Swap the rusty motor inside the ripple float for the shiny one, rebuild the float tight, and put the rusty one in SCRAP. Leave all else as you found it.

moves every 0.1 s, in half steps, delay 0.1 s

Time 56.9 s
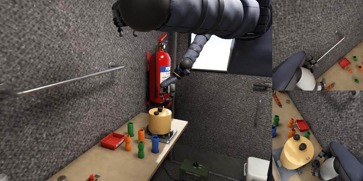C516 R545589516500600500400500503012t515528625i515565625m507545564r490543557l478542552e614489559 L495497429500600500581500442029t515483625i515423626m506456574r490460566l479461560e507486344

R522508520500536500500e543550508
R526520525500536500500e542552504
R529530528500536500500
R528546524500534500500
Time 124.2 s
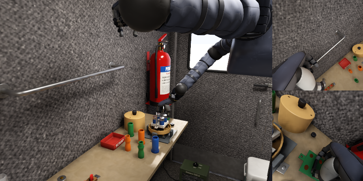C516 R543628541500600499413500549015t515526624i515568625m507545563r490543556l478542551e622527551 L495497429500600500581500442029t515483625i515423626m506456574r490460566l479461560e507486344

R500508500t500504499i500497499
Rt500499500i500501500
R500500500t500498500i500502500
Rt500497500i500503500
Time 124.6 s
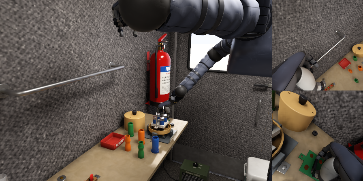C516 R543631541500600499413500549017t514525624i515570625m507545563r490543556l478542551e622529550 L495497429500600500581500442029t515483625i515423626m506456574r490460566l479461560e507486344

Rt500496500i500504500
Rt500494500i500505500m500499505r500498504l501498503
Rm500498507r500499503l500499503
Rm500498507r500498507l500499504
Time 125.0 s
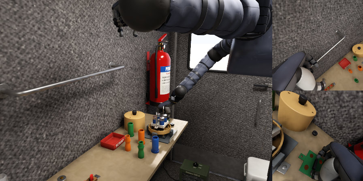C516 R543631541500600499413500549024t514520624i515575625m507544565r490542558l478541552e622529550 L495497429500600500581500442029t515483625i515423626m506456574r490460566l479461560e507486344

Rt501499500m500500506r500499504l500499502
Rm499501504r500500504l501497504
Rm499501503r500500502l501498503
R500498500r500500502
